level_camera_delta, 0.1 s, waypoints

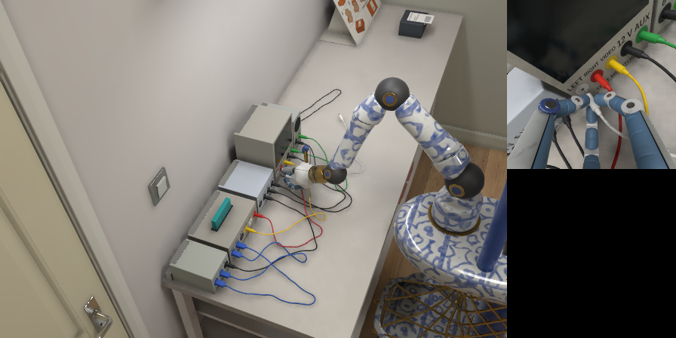R 9 1418 1357, -62 57 54, 69 72 4, 8, tips 0 -11 144, 11 6 145, -10 6 145. Base. Camera 2287, -6 71 70, 100 8 0

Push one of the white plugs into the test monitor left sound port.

R495500502501500502492t500505498i480494488m519496489 B500500500
